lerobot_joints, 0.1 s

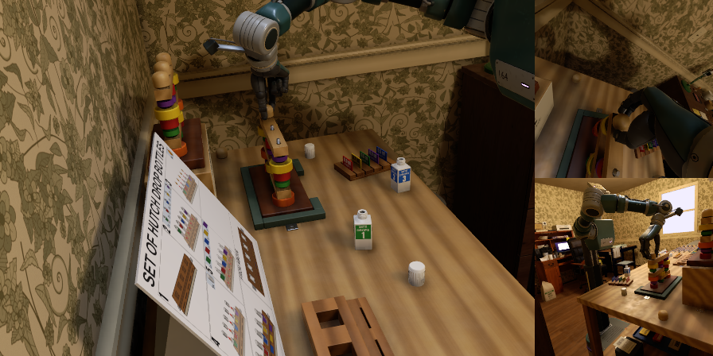R joints 111 24 -117 76 96 -110 153, 588 -188 180, 2 0 -100, -33 -95 -1, 32, tips 14 22 125, 23 69 126, 6 68 125, -10 43 56, -22 42 51. Torso joints 697. Base. Camera 712 920 572, -9 -89 -45, -98 15 -10
{"j1.pos": 110.5, "j2.pos": 24.4, "j3.pos": -117.4, "j4.pos": 75.8, "j5.pos": 95.5, "j6.pos": -109.6, "j7.pos": 152.6, "grip.pos": 33, "thumb_x.pos": 14.2, "thumb_y.pos": 21.6, "thumb_z.pos": 124.6, "index_x.pos": 23.5, "index_y.pos": 68.6, "index_z.pos": 125.8, "middle_x.pos": 5.5, "middle_y.pos": 68.4, "middle_z.pos": 125.3, "ring_x.pos": -10.3, "ring_y.pos": 42.7, "ring_z.pos": 55.8, "little_x.pos": -21.9, "little_y.pos": 41.5, "little_z.pos": 50.9, "t1.pos": 696.6, "forward.pos": 0.0, "left.pos": 0.0, "turn_left.pos": 0.0}

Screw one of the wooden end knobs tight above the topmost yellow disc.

{"j1.pos": 114.6, "j2.pos": 30.4, "j3.pos": -119.0, "j4.pos": 91.0, "j5.pos": 83.5, "j6.pos": -98.9, "j7.pos": 133.3, "grip.pos": 42, "thumb_x.pos": 15.2, "thumb_y.pos": 18.6, "thumb_z.pos": 124.6, "index_x.pos": 23.2, "index_y.pos": 74.3, "index_z.pos": 125.8, "middle_x.pos": 5.5, "middle_y.pos": 74.1, "middle_z.pos": 125.3, "ring_x.pos": -10.3, "ring_y.pos": 40.7, "ring_z.pos": 61.8, "little_x.pos": -20.9, "little_y.pos": 39.5, "little_z.pos": 55.8, "t1.pos": 696.9, "forward.pos": 0.0, "left.pos": 0.0, "turn_left.pos": 0.0}
